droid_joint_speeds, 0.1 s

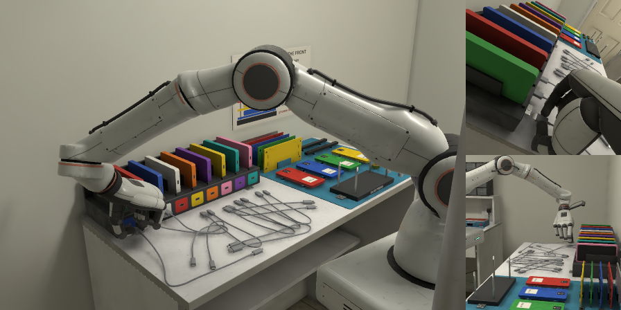R joints -45 57 64 -65 97 114, 630 361 20, 17 0 -99, 13 -99 2, 2, tips 25 49 154, 26 81 157, 9 64 89, -14 61 79, -31 59 72. Torso joints 518. Base. Camera -317 684 572, 79 -51 -34, -55 -84 -2

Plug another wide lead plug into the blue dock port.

[0.01, 0.03, -0.04, -0.02, -0.02, 0.03, 1.00, 0.000, 0.000, 0.000, 0.000, 0.000, 0.000, 0.000, 0.000, 0.000, 0.000, 0.000, 0.000, 0.000, 0.000, 0.000, 0.000, 0.000, 0.000, 0.00]
